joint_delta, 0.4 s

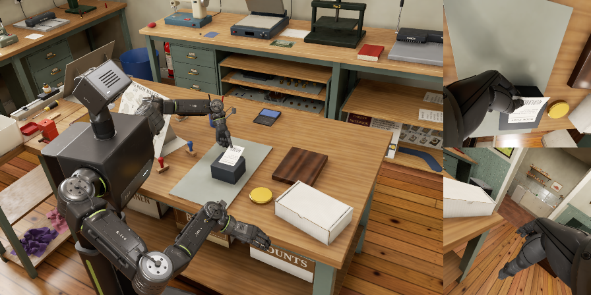R joints 66 22 -96 106 11 -73 101, 518 39 117, 25 21 -94, 97 2 26, 79, tips 13 -6 105, 18 85 106, 3 85 105, -10 85 102, -24 85 88. L joints -59 51 53 86 -71 76 -92, 254 551 108, 64 -72 -28, 18 -21 96, 0, tips 12 -36 103, 15 -43 104, 5 -38 53, -8 -34 48, -18 -34 44. Torso joints 829. Base. Camera 788 -812 1155, -32 75 -58, 94 34 -7

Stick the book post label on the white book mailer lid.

R500500500500500501500501t500500500i500499500m500500500r500500500l500500500 L522432580503586504562500t504481491i503518490m500500500r500500500l500499499 B500500500
